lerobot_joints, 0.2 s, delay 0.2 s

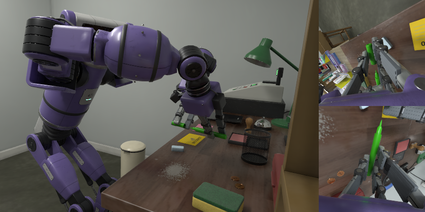R joints 123 75 -90 83 -51 58 -140, 712 -137 107, 16 55 -82, 21 79 57, 13. L joints 122 56 -81 92 -56 62 -139, 587 -86 108, -16 -55 -82, 21 79 -57, 15. Torso joints 348. Camera 838 -785 306, -42 88 -20, 90 44 4
{"right_j1.pos": 122.6, "right_j2.pos": 75.2, "right_j3.pos": -89.9, "right_j4.pos": 83.2, "right_j5.pos": -51.3, "right_j6.pos": 57.9, "right_j7.pos": -140.1, "right_grip.pos": 10, "left_j1.pos": 122.5, "left_j2.pos": 56.3, "left_j3.pos": -80.8, "left_j4.pos": 92.4, "left_j5.pos": -55.7, "left_j6.pos": 62.2, "left_j7.pos": -139.3, "left_grip.pos": 12, "t1.pos": 348.1}

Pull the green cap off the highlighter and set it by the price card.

{"right_j1.pos": 124.4, "right_j2.pos": 77.7, "right_j3.pos": -92.1, "right_j4.pos": 83.7, "right_j5.pos": -56.9, "right_j6.pos": 64.5, "right_j7.pos": -138.6, "right_grip.pos": 0, "left_j1.pos": 126.2, "left_j2.pos": 53.5, "left_j3.pos": -84.9, "left_j4.pos": 86.8, "left_j5.pos": -61.3, "left_j6.pos": 69.1, "left_j7.pos": -138.9, "left_grip.pos": 0, "t1.pos": 348.1}
